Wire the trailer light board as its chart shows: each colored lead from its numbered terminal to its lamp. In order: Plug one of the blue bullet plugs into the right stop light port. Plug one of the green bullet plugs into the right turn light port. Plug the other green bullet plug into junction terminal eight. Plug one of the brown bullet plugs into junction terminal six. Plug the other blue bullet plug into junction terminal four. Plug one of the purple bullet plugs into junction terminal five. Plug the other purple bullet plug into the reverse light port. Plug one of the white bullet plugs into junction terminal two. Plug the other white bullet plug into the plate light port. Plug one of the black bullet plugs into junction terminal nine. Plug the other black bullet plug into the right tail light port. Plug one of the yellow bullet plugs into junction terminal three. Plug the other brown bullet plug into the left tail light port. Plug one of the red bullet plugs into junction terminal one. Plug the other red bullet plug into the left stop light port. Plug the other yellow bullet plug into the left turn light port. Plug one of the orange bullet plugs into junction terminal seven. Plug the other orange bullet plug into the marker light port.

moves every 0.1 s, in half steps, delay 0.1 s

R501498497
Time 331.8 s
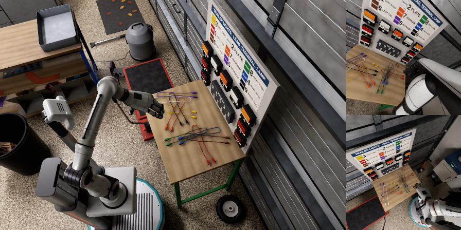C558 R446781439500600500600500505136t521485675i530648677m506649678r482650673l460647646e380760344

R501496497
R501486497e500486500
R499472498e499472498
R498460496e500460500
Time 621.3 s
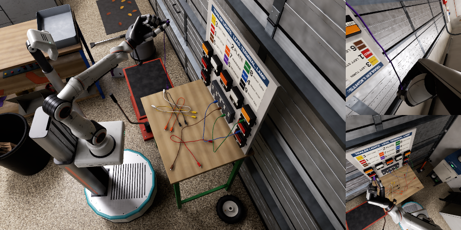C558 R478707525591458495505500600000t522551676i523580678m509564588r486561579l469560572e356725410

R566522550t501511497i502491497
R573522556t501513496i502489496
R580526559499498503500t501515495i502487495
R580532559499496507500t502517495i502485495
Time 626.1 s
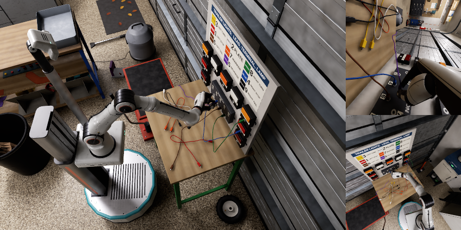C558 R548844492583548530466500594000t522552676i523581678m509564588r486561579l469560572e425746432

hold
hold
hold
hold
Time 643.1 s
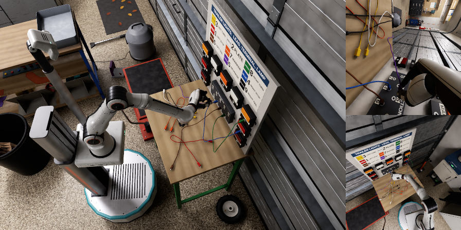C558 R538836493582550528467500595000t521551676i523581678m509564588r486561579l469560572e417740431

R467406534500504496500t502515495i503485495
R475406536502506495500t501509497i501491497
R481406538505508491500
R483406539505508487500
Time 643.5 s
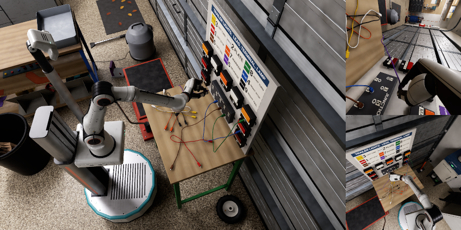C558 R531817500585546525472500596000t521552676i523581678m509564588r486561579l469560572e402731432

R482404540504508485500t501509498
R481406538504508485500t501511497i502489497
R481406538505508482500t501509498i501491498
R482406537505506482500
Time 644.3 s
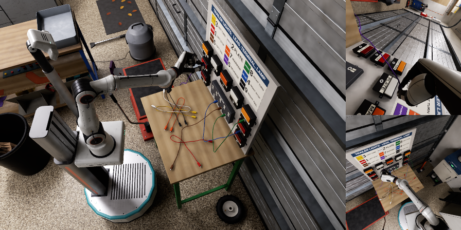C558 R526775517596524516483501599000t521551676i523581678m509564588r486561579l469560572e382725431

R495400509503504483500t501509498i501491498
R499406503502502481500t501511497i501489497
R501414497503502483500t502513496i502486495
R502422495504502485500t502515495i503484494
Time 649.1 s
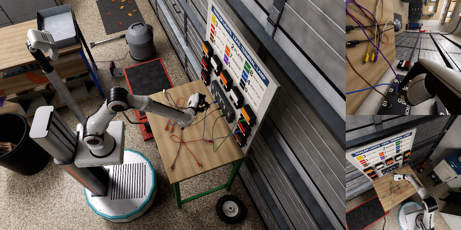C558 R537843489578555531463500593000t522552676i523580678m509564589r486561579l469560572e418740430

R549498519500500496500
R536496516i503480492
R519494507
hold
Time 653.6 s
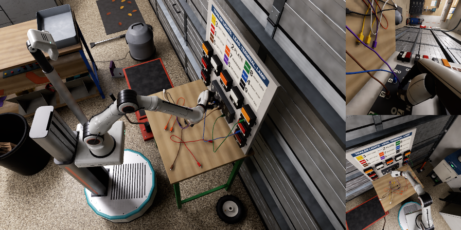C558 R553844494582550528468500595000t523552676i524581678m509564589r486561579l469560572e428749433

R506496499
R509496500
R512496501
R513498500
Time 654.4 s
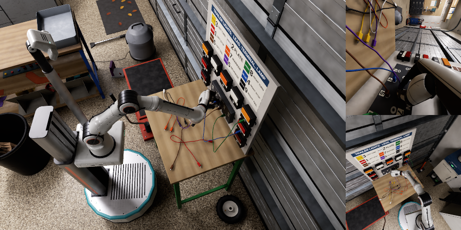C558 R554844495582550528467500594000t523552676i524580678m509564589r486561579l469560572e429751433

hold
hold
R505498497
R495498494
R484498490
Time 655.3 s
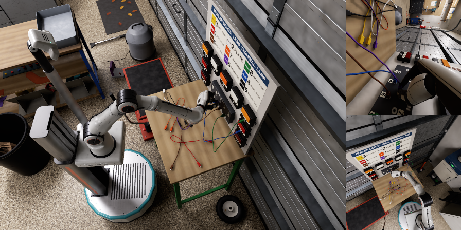C558 R551844493582550528468500595000t521552676i524580678m509564589r486561579l469560572e427748432

Rt502514496i501485495
Rt502508498i500491497m500501499
R497498499
hold
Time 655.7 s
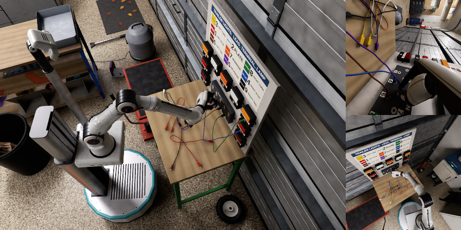C558 R551844493582550528468500595000t522552676i523581678m509564589r486561579l469560572e427748432

hold
hold
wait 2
R500500500
R503500501498502501500
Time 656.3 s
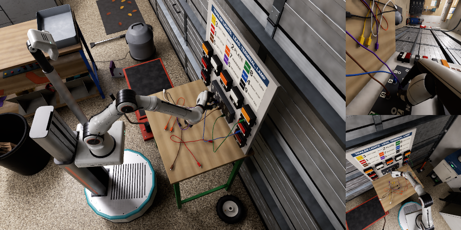C558 R551844493582550528468500595000t522551677i523581678m510565588r486561579l469560572e427748432

R504500503
R505498502
R505498502
R507496501
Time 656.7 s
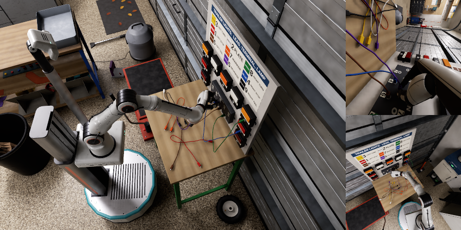C558 R552844494582551527468500595000t522551677i523581678m510565588r486561579l469560572e427749433

R507498501t502512496i502489496m500499501
R509498500t501514495i502487495
R509498500t501516495i502485495
Rt501517494i503483494
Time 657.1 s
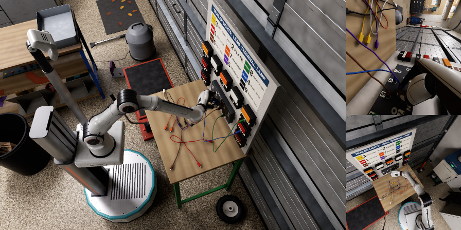C558 R553844494582551527468500595000t523552676i523580678m510564589r486561579l469560572e428749433

R506498499t501519494i503480493
Rt501520493i504479492
hold
hold
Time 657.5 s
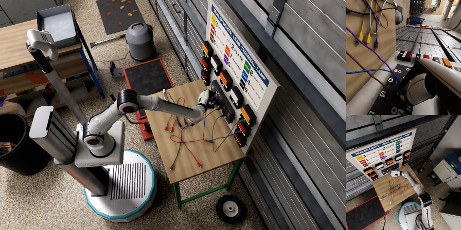C558 R553844495582551527468500595000t523552676i523580678m510564589r486561579l469560572e428750433

R506498499
R506496499
R509496500
hold
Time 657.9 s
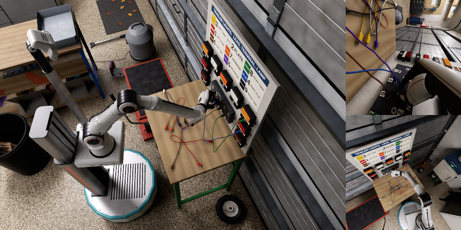C558 R554844495582551527468500595000t523552676i524580678m510564589r486561579l469560572e428750433

R509498500
R512496501501500497500
hold
R512498501
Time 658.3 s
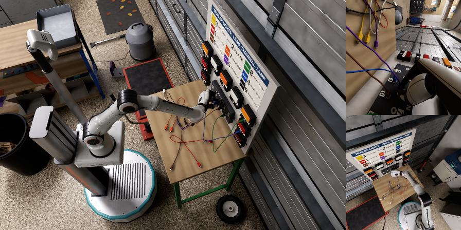C558 R554844495582551527468500595000t524552676i524580678m510564589r486561579l469560572e429750433

hold
hold
hold
hold
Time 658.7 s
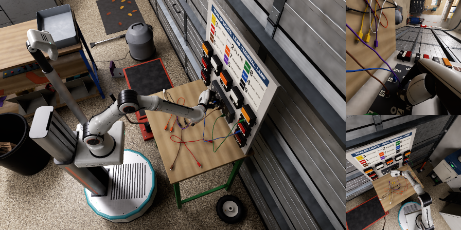C558 R554844495582550528468500595000t524552676i524580678m510564589r486561579l469560572e429750433

R505498497
R503496496t500514496i502485495
R501496497t500511497i501488496
Rt499508498i500491497
R499496498t499506498i500493498
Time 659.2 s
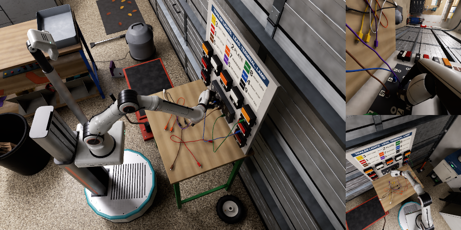C558 R554844495582550528468500595000t523552676i524581678m510564589r486561579l469560572e429750433

R498496496t499505498i500494498
R496496497t500504499i501495499m500500502r500500501l501499502
R494496496i501496499m500499503r500499503l501499503
R490496494t500503499m499499504r500499504l501498504
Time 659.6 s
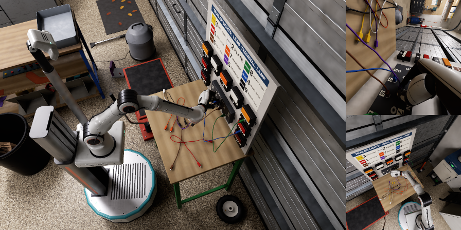C558 R554844495582550527468500595000t522551676i523581678m510564590r486561580l469560572e428750433

R488498494i500496499m499499504r500499504
R491498495t500503499m500500504r500499503l501499503
Ri500496499m500500504r500499503
Rl500499502
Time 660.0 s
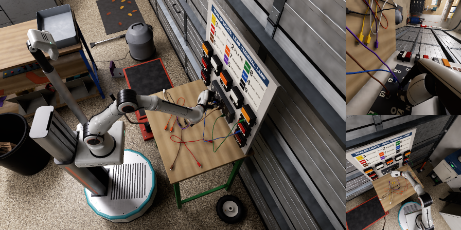C558 R553844494582550527468500595000t522551676i523582679m509562595r486559585l470557576e428749433

Rt501503500m500500502
Rt501504499i501495498m500500502r500499501l500499501
R496498497t501508498i501491497m500500499r499500499l501500499
R496500497t501509497i501490497m500500496r499501497l501501497
Rt502510497i502489497r500501496
Rt502512496i502487496m500500496r500501496l501501497
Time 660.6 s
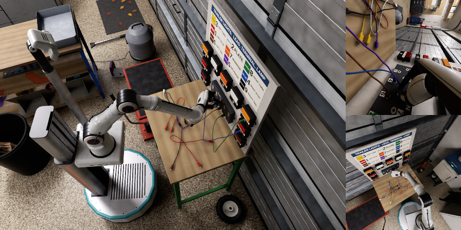C558 R553844494582550527468500595000t522551676i523581678m509563596r486559585l470557577e428749433

Rt502514496i503485495m500500496r500501496l500501497
R499498498t502516495i503483494m500501496
R502498499t502518494i503481493m500501497r499502498l500501498
Rt502516495i502483494m500501498r499502498l500501499
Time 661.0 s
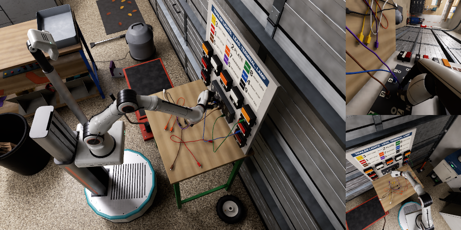C558 R553844494582550527468500595000t522552676i523581679m509563591r486560581l469558573e428749433

R504500500t502514496i502485495
R506498499t502516495i503483494
R507498501t502518494i503481493
R510500502t502520493i503479492
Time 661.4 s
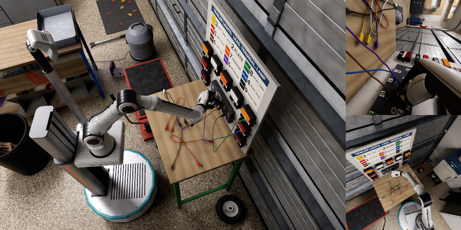C558 R553844494582550528468500595000t523552676i523580678m509564589r485561579l468559572e428749433

R510500502
R512498501
hold
R509500500
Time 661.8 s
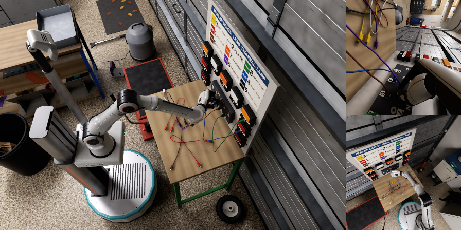C558 R554844494582550528468500595000t523552676i523580678m509564589r485561579l468559572e428750433

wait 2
R504500498
R498500496
R496500497
R496500495
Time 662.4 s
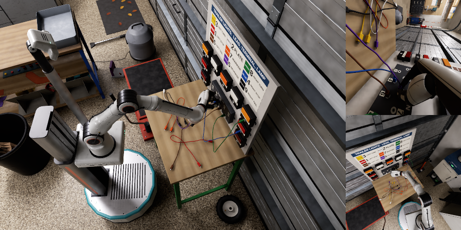C558 R553844494582550528468500595000t522552676i523580678m509564589r485561579l468559572e428749433

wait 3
Rt501510497i502489496
Rt501500500i500499500
Rt500499500i500501500
Rt500498500i500501500
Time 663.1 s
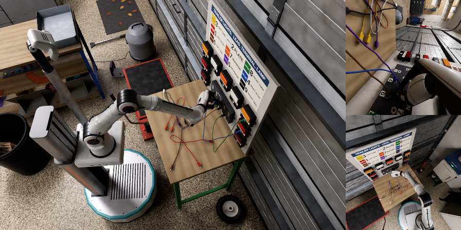C558 R553844494582550528468500595000t522551676i522582679m509564589r485561579l468559572e428749433

R499498498t500498500i500501500
Rt500497500i499502500
Rt500496500i499505499m500498504r500497504l501498504
Ri499506499m500499505r501496505
Ri500504499m499498511r500497509l501497508
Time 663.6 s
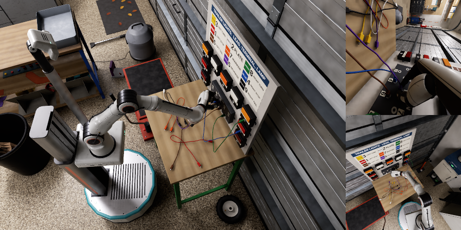C558 R553844494582550527468500595005t522548676i522585679m509564590r485561580l469559573e428749433

R497498499t500499500i500501500m499501507r500500506l500499505
Rm499501506r500500504l501499504
Rm500500503r500500503l501500502
Rm500500503r500500503l501500502
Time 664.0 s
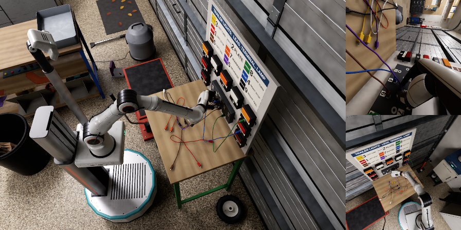C558 R553844494582550527468500595008t521546676i522589678m509563600r486558589l469556580e428749433

Rm500500503r500500503l500500502
R487494495m500500503r500500503l500500503
R468486489
R447478481i500499500m499499502r500499502l501500502
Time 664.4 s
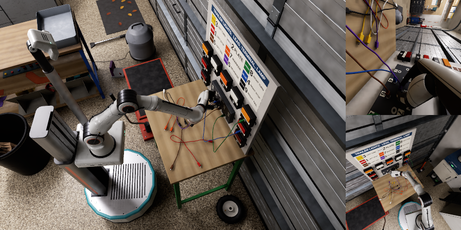C558 R552844494582550527468500595008t521546676i522588678m509562604r486558592l469556583e427749433

R430472478500502500500
R419476497499506503500
R412488529499510503500
R407502556499514503500
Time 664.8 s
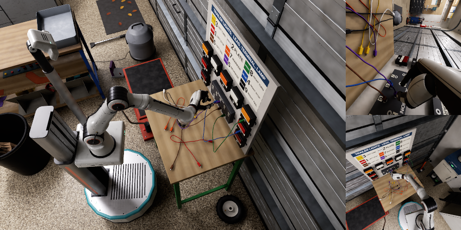C558 R538839491583550526470500595007t521546676i522588678m508561605r486557594l470556585e416739431

R409508564500518504500
R419518561498518505500i501500500
R433534555498516505500
R453552545500514504500m499500500
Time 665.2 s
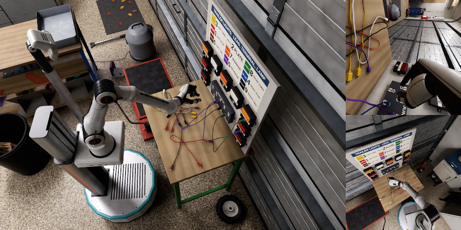C558 R520841504584553515483500598007t521546676i523588678m508561605r486557594l470556585e403732437

R475566532501514502500
R492576520501514502500
R505578511499512503500m499500500
R512574506501510502500
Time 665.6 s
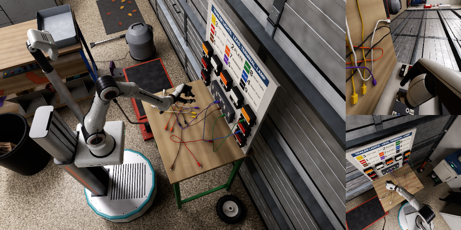C558 R513855511583555505494500600007t521546676i524587678m507562605r486557594l470556585e406735445

R511564504500508500500
R507552501500504500500i501500500
R507542501
R506528499m499500500
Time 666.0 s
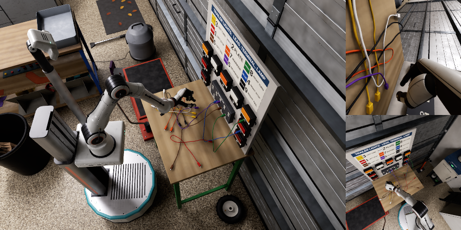C558 R515870512583556499501501600007t521546676i524587678m507562606r486557594l470556585e415743451

R502512499i501501500
hold
Ri501501500
hold
